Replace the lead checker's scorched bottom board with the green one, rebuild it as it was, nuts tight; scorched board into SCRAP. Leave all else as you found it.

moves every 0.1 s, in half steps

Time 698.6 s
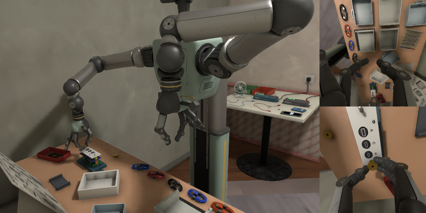C518 R389639527499600500417500444016t500483644i523511645m500516647r477585643e405543594 L506578407500600500422500438018t500518645i523397629m500483647r477397629e579496400

R511500502500614500500
R511500500500606500500
R508500499500566500500
R504500499500524500500
hold
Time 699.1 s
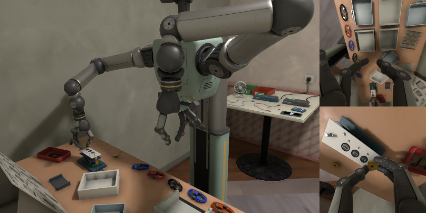C518 R391639528500600500400500504016t500483644i523511645m500516647r477585643e405546596 L506578407500600500422500438018t500518645i523397629m500483647r477397629e579496400

hold
R502500499500496500500t500506498i500498499m500493498
R502500499500494500500t500502499i500499499m500498499e496496491
R501500497500492500500t500499500i500501500m500501500e496496491
R501500497500490500500e498496494
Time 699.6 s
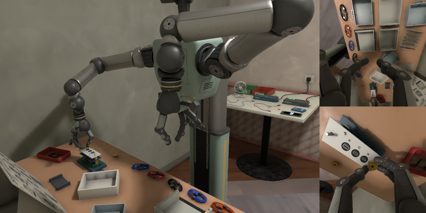C518 R391639528500600500400500501018t500482645i523512644m500517647r477585643e405545595 L506578407500600500422500438018t500518645i523397629m500483647r477397629e579496400

R502498499500486500500t500499500i500501500m500501500
R502498499500478500500t500499500i500501500
R500498500498454501500t500497500i500503500m500503500
R497496499497426499500t500493500i500509501m500505500r500506496
R497496499499404498500t500494500m500505499r500510494
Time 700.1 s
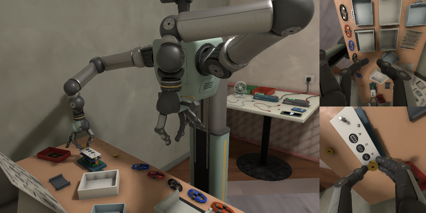C518 R390639527500600500410500457027t500477645i523518645m500522647r477587641e405544595 L506578407500600500422500438018t500518645i523397629m500483647r477397629e579496400

R497498499500392500500t500496500i500507501m500503500r500513491e495490487
R499498496500384500500t500499500i500504501m500501500r500511491
R499498496499384498500r500508494
R499498496499384498500r500504497
R499498496500384500500r500504496e495490487
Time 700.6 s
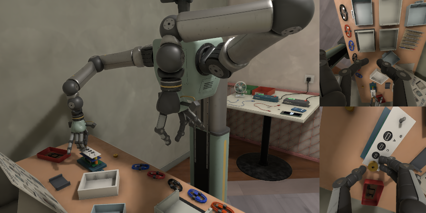C518 R389639526500600500494500400031t500475645i523523646m500524647r477600632e404542593 L506578407500600500422500438018t500518645i523397629m500483647r477397629e579496400

R500498496500382500500r500503497
R502498495499382498500
R505498496499382498500e496484491
R505500496497386499500
R505498496499386498500
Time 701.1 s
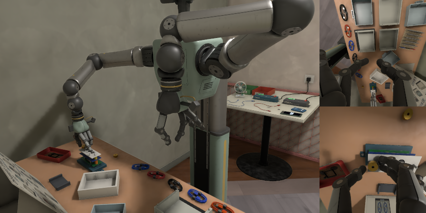C518 R390639525500600500580500441031t500475645i523523646m500524647r477602629e403539591 L506578407500600500422500438018t500518645i523397629m500483647r477397629e579496400

R507498497500384500500
R508498499500384500500
R507500502499384498500e496488491
R508498503499384498500 Le496498500
R508498503497384499500
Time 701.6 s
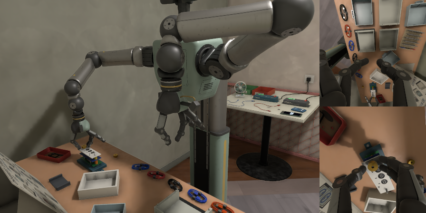C518 R391639524500600500585500553031t500475645i523523646m500524647r477602629e403536590 L506578407500600500422500438018t500518645i523397629m500483647r477397629e579496401

R508498503497382499500
R507500506500384500500
R504498505500384500500
R503498507500384500500
R503498507499384498500e499486496
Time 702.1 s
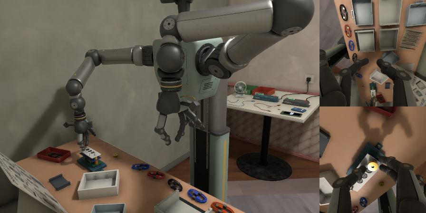C518 R392639526500600500503500600031t500475645i523523646m500524647r477602629e403533590 L506578407500600500422500438018t500518645i523397629m500483647r477397629e579496400

R500498506499384498500e498482494
R500498506499384498500
R498500507499386498500
R498500505498384501500
R498500505498390501500e500484494
